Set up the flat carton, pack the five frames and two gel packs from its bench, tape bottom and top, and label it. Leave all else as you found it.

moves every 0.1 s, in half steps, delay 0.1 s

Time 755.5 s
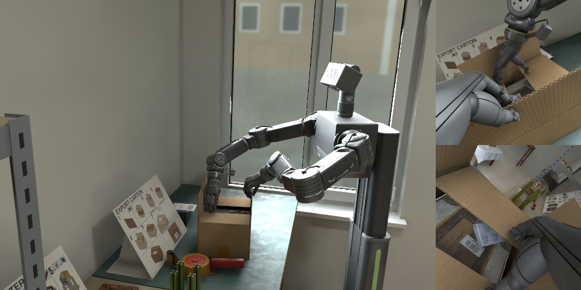C515 R503683672500600500484500401081t513492603i518590604m504590605r490590602l476588586e556623745 L541662659501595532600502491000t513466605i517455605m503454605r489454603l476454592e577617568

Rm499500499 L482504502498496488500m501504498
L466510504496492478500
L452518504494488468500t502480491
R500494500 L446522506492488462500
R500484500m500499501 L448524506492488462500
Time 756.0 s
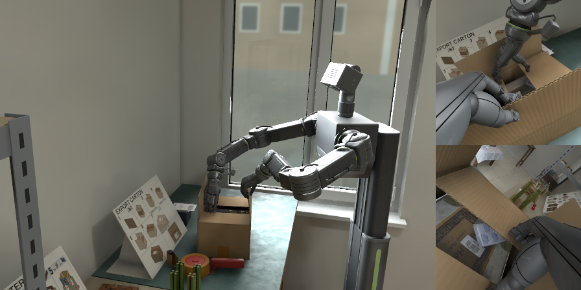C515 R503683672500600500484500401081t512492603i518590604m503590604r490590602l476588586e556623745 L536662660511595531599490495000t513467605i517456605m504455605r489455602l477454592e573615572

R498466500e496480506 L456524506492490468500i500506498m500502499r500502499
R498448502m501499501e494470510 L468524504494492476500
R498434502t501501501e492464510 L478520502496492482500
R498424502t500497500e494460512 L484520502496494486500i499505498l502504499
R498422502t500496500m500501500e494460510 L484520502496494488500i499504498e486496520
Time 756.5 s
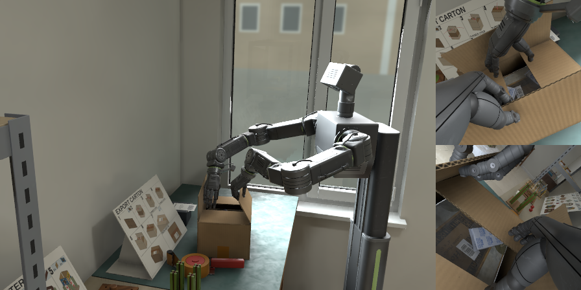C515 R502674672500600500484500401081t513493603i518590604m503589605r490590602l476588586e556617747 L530665660527592528596471501000t513468605i518457604m504456604r489455602l477454592e569614578

R496422502e494460508 L482522502494496488500t502477491m500501500l501503499e486494520
R494424502e494462506 L484522502494496488500e484488524
R494424504e496464504 L488520502494496490500e486486518
R488430512e496468502 L490516502496496492500e486484520
R476438524500498500500 L494514502496496494500e490492516
